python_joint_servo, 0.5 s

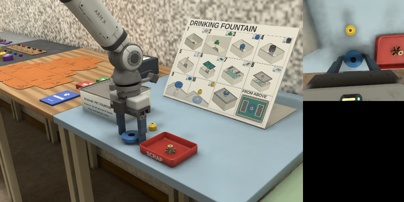R joints -4 35 109 0 36 -7, 564 38 19, -1 0 -100, 19 -98 -1, 72. Torso joints 497. Camera 150 -690 444, 52 77 -37, 82 -57 -6
arm.servo_j([-0.073, 0.614, 1.910, 0.009, 0.623, -0.122])
arm.gripper.move(0.072)
torso.move(0.497)

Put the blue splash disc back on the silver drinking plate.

arm.servo_j([-0.074, 0.622, 1.912, 0.009, 0.613, -0.122])
arm.gripper.move(0.032)
